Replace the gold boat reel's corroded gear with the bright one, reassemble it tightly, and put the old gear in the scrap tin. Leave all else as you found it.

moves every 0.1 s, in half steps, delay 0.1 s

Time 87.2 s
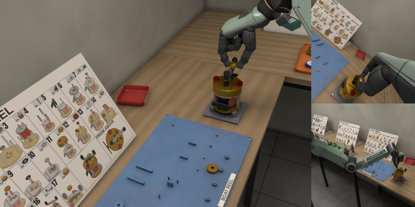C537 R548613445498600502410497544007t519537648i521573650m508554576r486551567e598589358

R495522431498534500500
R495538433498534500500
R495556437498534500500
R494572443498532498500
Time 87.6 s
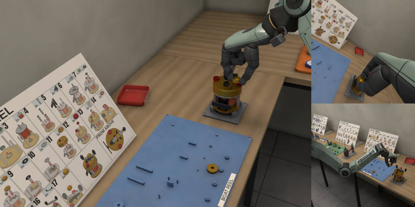C537 R547618430498600502424497565007t519537648i521573650m508554576r486551567e597604341

R495584451498528498500
R498590460500524500500
R500592466500520500500
R497584472500516500500
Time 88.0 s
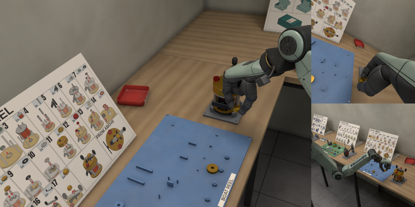C537 R546636419498600502441498581007t519537648i521573650m508554576r486551567e599614324

R498568484500510500500
R499554492500506500500
R500542498
R500528500
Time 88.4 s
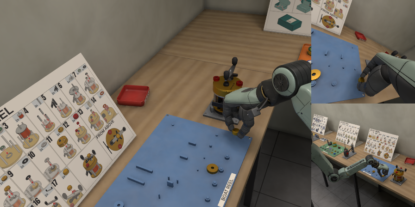C537 R546652414499600501448498586007t519537648i521573650m508554576r486551567e601618315

R502514500
hold
R500502500
hold
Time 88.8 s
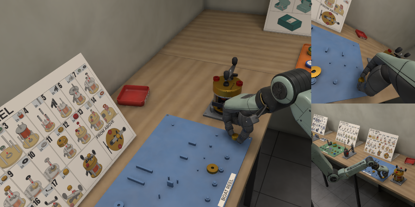C537 R546655415498600501449498586007t520538648i521573650m508554576r486551567e602618314

Rt500505499i501495499r500501500
Rt500501500i500499500r500501500
Rt500499500i500501500r500499500
Rr500499500
Rt500499500i500501500
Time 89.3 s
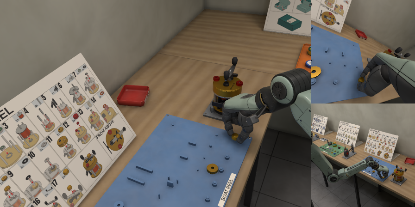C537 R546655415498600502449498586008t520537648i521575651m508554576r486551567e602618314

Rt500498500
Rt500495500i499504500
Rt500494500i499505499
hold
Rt500496500
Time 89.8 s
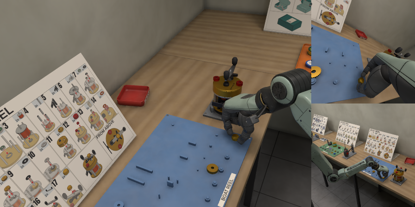C537 R546655415498600502449498586014t520533648i520579650m508554576r486550567e602618314

R500494500t500496500i500499500
R500478500
R499462508t500500501i500500501m500499503r500499503
R500458520t500503501m500497505r500499506
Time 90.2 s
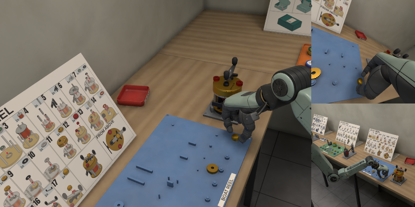C537 R546652415498600502449498586018t519529648i520579650m508554576r486550568e602618315

R501462528m500499509r500499506
R501474526t500502500m500501506r500499507
R500486520m500500504r500499506
R499494508m500500503r500500505
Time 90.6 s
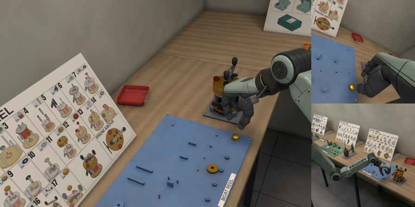C537 R546645420498600502449498586015t520532649i520580651m508552585r487549576e600616320

Rm500500503
Rm500500503r500500501
Rm500501503
Rt500499500i500501500
Rt500492502i499510502
